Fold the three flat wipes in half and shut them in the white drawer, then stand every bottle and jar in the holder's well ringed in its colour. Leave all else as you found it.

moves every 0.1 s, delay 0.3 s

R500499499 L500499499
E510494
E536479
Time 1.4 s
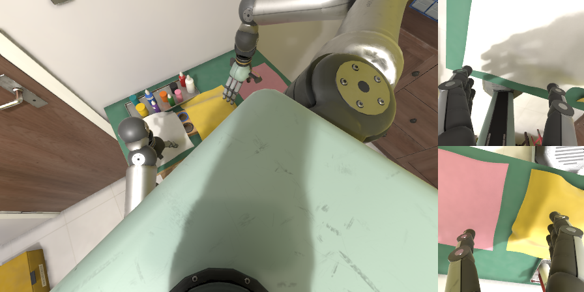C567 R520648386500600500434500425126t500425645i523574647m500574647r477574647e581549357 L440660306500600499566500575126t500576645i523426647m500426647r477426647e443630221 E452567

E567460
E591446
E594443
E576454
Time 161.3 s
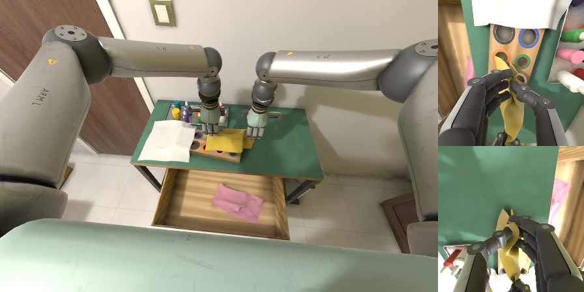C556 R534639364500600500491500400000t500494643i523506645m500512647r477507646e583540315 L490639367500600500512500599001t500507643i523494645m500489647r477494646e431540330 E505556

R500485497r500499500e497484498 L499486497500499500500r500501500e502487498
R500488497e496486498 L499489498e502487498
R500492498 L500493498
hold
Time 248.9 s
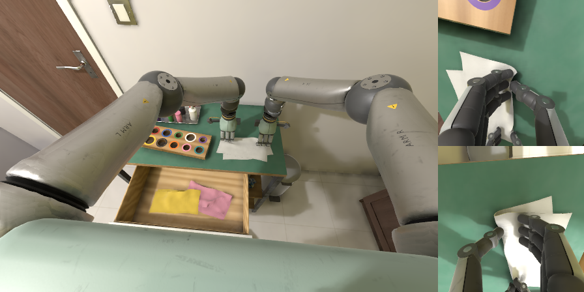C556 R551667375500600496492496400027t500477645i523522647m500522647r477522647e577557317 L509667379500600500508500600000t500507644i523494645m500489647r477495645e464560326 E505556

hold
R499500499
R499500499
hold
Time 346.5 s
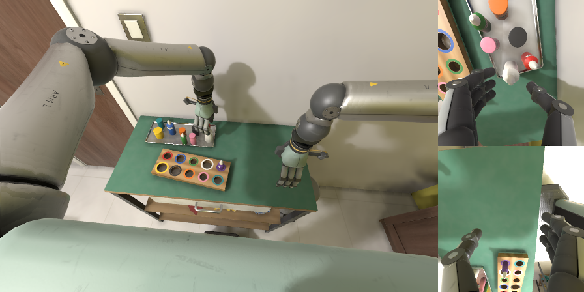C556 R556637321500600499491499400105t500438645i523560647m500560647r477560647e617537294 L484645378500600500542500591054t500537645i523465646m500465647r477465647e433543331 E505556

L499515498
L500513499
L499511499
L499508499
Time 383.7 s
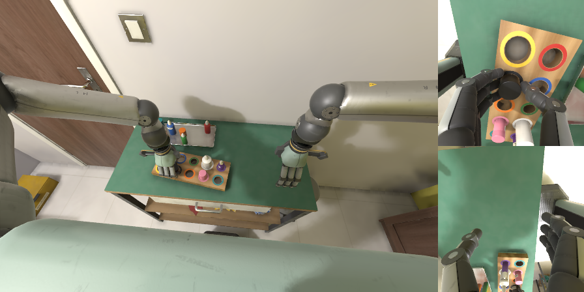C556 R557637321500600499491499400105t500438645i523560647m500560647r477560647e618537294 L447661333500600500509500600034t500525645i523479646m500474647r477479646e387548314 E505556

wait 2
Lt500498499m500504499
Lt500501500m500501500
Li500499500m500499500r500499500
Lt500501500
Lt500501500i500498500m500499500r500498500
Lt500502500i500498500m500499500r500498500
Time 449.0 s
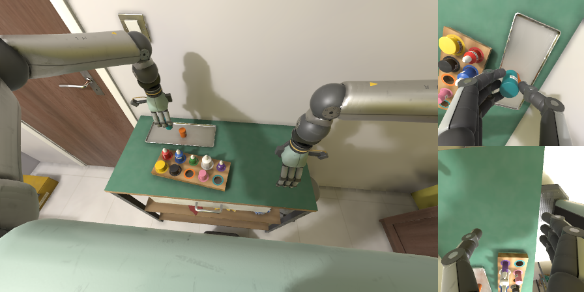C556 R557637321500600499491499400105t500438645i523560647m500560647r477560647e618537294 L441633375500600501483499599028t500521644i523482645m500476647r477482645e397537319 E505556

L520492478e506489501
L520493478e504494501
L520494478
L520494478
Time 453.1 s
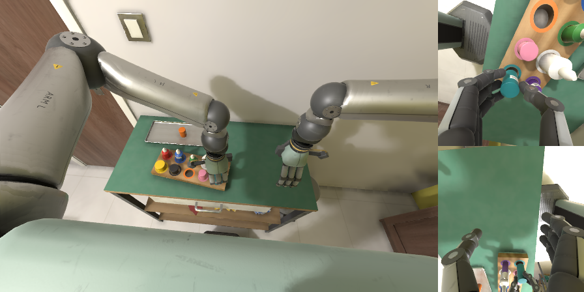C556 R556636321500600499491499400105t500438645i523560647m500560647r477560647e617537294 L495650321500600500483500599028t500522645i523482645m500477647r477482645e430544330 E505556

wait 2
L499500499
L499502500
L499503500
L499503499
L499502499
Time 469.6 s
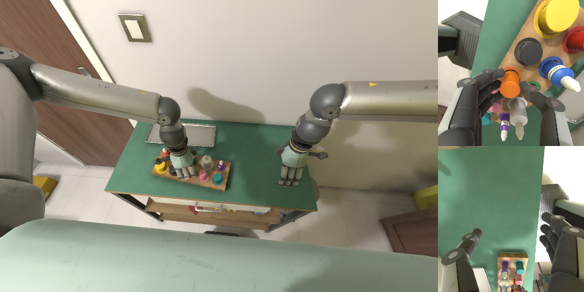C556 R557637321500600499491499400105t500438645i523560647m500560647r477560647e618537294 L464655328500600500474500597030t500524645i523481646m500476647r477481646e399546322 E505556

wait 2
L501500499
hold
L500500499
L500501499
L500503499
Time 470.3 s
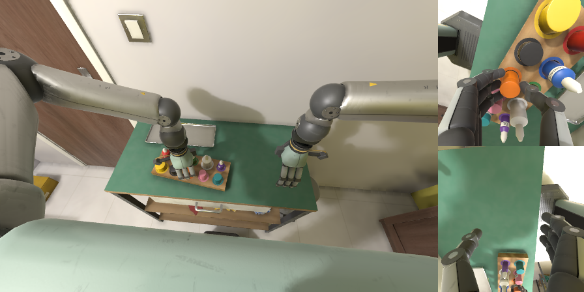C556 R557637321500600499491499400105t500438645i523560647m500560647r477560647e618537294 L464655328500600500474500597030t500524645i523481646m500476647r477481646e400547322 E505556

L500505499
L500506499
L499507499
L499506499
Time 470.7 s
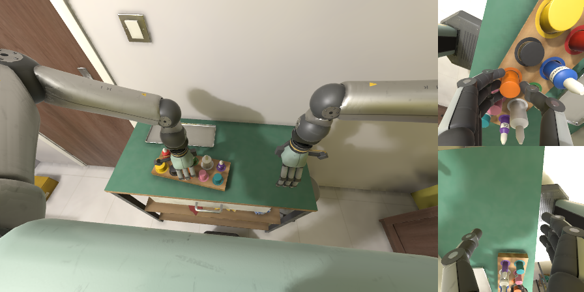C556 R557637321500600499491499400105t500438645i523560647m500560647r477560647e618537294 L464657329500600500474500597030t500524645i523481646m500476647r477481646e400548322 E505556

L500506499
L500505499
L500503500
hold
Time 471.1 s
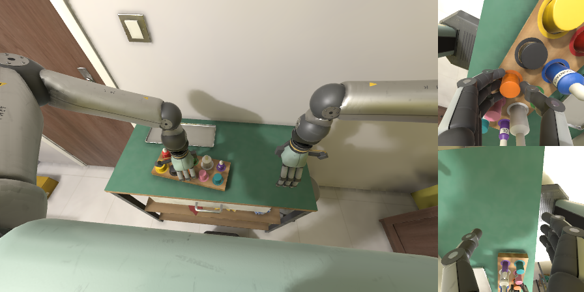C556 R557637321500600499491499400105t500438645i523560647m500560647r477560647e618537294 L464659328500600500474500597030t500524645i523481646m500476647r477481646e400549322 E505556

L500500499
hold
hold
Lt500497499m500506499
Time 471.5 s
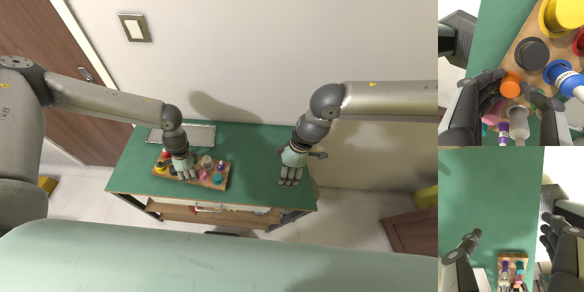C556 R557637321500600499491499400105t500438645i523560647m500560647r477560647e618537294 L464661329500600500474500597030t500524645i523481646m500476647r477481646e400550322 E505556

Lt500499500m500502500
Lt500501500m500499500
Li500499500r500499500
Lt500501500i500498500m500499500r500498500
Lt500501500m500499500
Lt500503500i500496500m500497500r500496500
Lt500507500i500492501m500494500r500492501
Li500492501m500495500r500492501
Lt500504500m500498500
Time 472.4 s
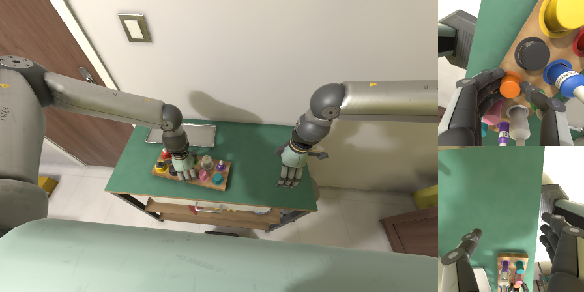C556 R557637321500600499491499400105t500438645i523560647m500560647r477560647e618537294 L464661329500600500474500597034t500525645i523480646m500474647r477479646e400550322 E505556

Lm500501499
Li500498500r500498500
hold
hold
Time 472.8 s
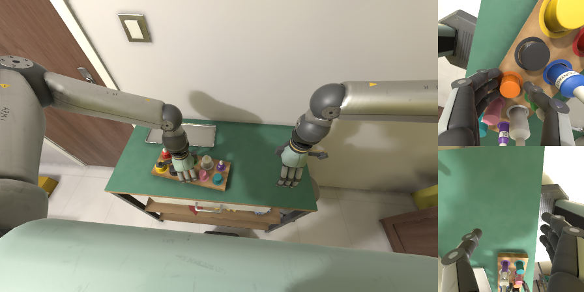C556 R557637321500600499491499400105t500438645i523560647m500560647r477560647e618537294 L464661329500600500474500597044t500531645i523472647m500470647r477471647e400550322 E505556

L500493499
Re499499501 L500486499e499489499
L500481499e498486499
L500479499e496488498
L499478499e498486498
L499477499
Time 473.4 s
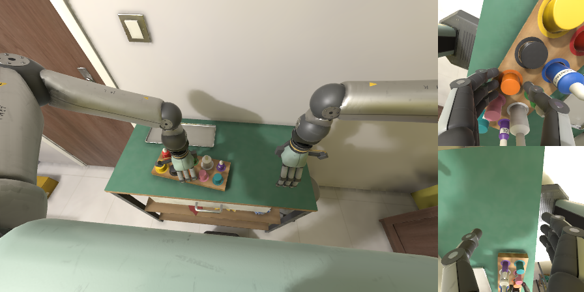C556 R557637321500600499491499400105t500438645i523560647m500560647r477560647e618537294 L464658329500600500474500597043t500531645i523470647m500471646r477470647e400548322 E505556

L500476499
L499475499500501500500t500501499i500499500m500499500r500499500
L495474498500502500500t500505499i500495500m500495500r500495500
L489474497500504500500t500501499i500499500m500499500r500499500
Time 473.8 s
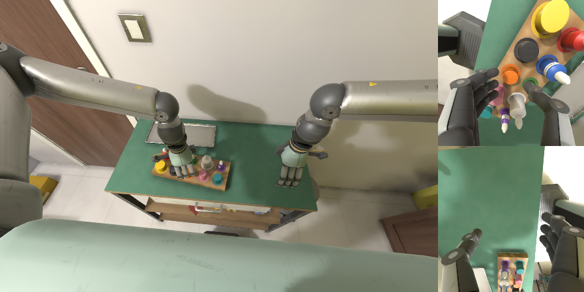C556 R557637321500600499491499400105t500438645i523560647m500560647r477560647e617537294 L464649329500600500474500597043t500531645i523470647m500471646r477470647e399542321 E505556

L482474497500506500500t500504500i500496500m500496500r500496500
L475473497500508500500t500502500i500498500m500498500r500498500
L471476497500509500500t500505500i500495500m500495500r500495500
L470479498500510500500t500502500i500499500m500498500r500499500
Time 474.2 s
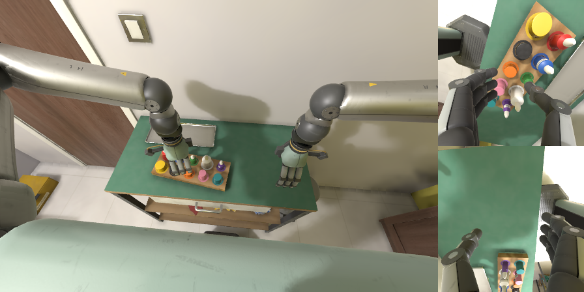C556 R556637321500600499491499400105t500438645i523560647m500560647r477560647e617537294 L460636328500600500478500598048t500533645i523468647m500468646r477468647e392534316 E505556

L469482501500510500500t500505500i500496500m500496500r500496500e476489475
L466485503500510500500t500502500i500498500m500499500r500499500e478485473
L464487503500510500500t500505500i500495500m500495500r500495500e477492472
L461487504501510501500t500502500i500499500m500498500r500498500e475500471
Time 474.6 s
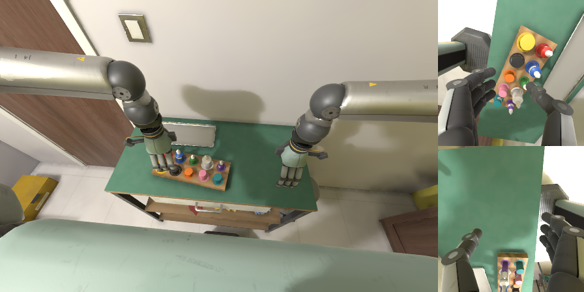C556 R557637321500600499491499400105t500438645i523560647m500560647r477560647e618537294 L450627328500600500490500600054t500536645i523465647m500465646r477465647e383531308 E505556

L461489505501509501500t500505500i500496500m500495500r500495500e479506474
L462491505500509501500t500502500i500499500m500499500r500499500e481507476
L470493504500508500500t500505500i500495500m500496500r500496500e487505481
L478494503500506500500t500507500i500493500m500493500r500493500e492503487
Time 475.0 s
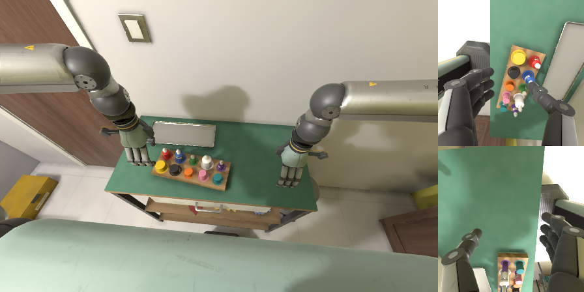C556 R557637321500600499491499400105t500438645i523560647m500560647r477560647e618537294 L431620330500600500507500600061t500540645i523462647m500461646r477462647e369529291 E505556

L488496501500503501500t500510500i500490500m500490500r500490500e495503494
Lt500511500i500489500m500489500r500489500e500501501
Lt500512500i500488500m500488500r500488500
Lt500513500i500488500m500488500r500488500
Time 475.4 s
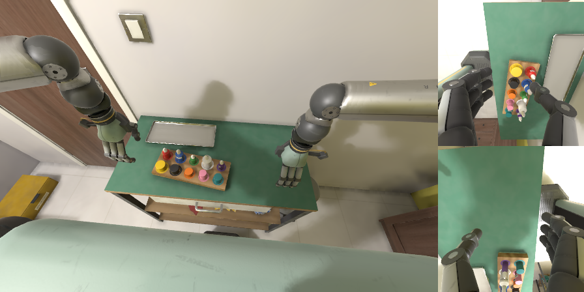C556 R557637321500600499491499400105t500438645i523560647m500560647r477560647e618537294 L419618332501600500517500599071t500545645i523456647m500456646r477456647e364531285 E505556

hold
hold
hold
hold
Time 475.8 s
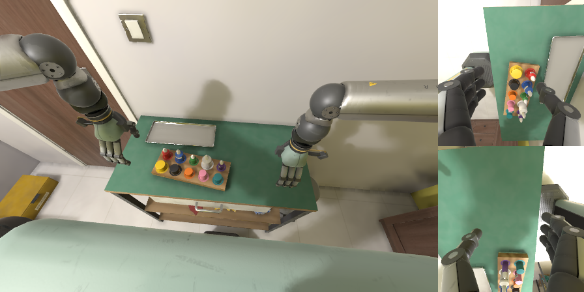C556 R557637321500600499491499400105t500438645i523560647m500560647r477560647e618537294 L419618332500600500517500598095t500557645i523444647m500444647r477444647e364531285 E505556

hold
hold
L501499499
hold
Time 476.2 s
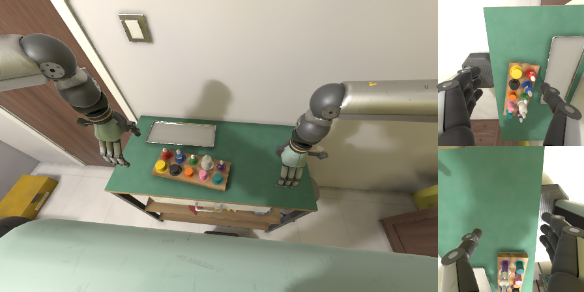C556 R557637321500600499491499400105t500438645i523560647m500560647r477560647e618537294 L419618332500600500517500598105t500562645i523440647m500440646r477440647e364531285 E505556

L501499499
L501499499
hold
hold
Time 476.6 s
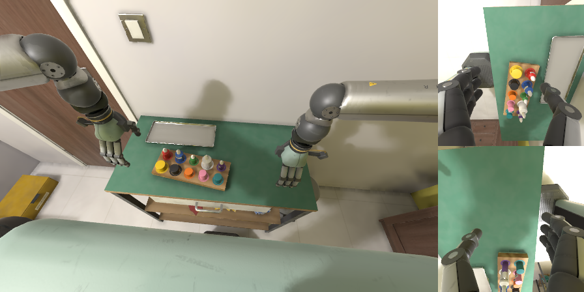C556 R557637321500600499491499400105t500438645i523560647m500560647r477560647e618537294 L419618332500600500517500598105t500562645i523440647m500440646r477440647e364531285 E505556

hold
hold
hold
hold
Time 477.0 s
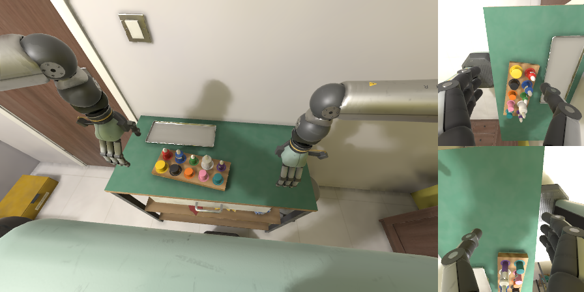C556 R557637321500600499491499400105t500438645i523560647m500560647r477560647e618537294 L419618332500600500517500598105t500562645i523440647m500440646r477440647e364531285 E505556

done
